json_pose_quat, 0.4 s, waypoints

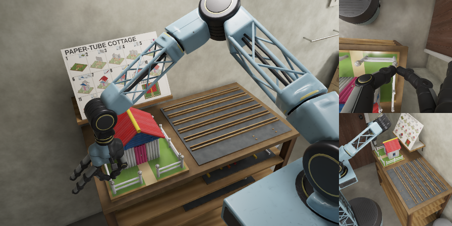R 553 429 129, 1 7 -100, 6 100 7, 0, tips 0 -10 174, 30 125 157, 0 11 177, -30 125 157. Base. Camera -77 489 870, 70 -35 -62, -47 -88 -3
{"arm": {"position": [0.553, 0.429, 0.129], "rotation": [0.003, 0.032, 0.999, 0.036], "gripper": 0.000, "thumb": [0.000, -0.010, 0.174], "index": [0.030, 0.125, 0.157], "middle": [0.000, 0.011, 0.177], "ring": [-0.030, 0.125, 0.157]}, "base": [0.000, 0.000, 0.000]}

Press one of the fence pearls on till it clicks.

{"arm": {"position": [0.553, 0.428, 0.116], "rotation": [-0.001, 0.033, 0.999, 0.038], "thumb": [0.000, -0.008, 0.174], "middle": [0.000, 0.006, 0.176]}}
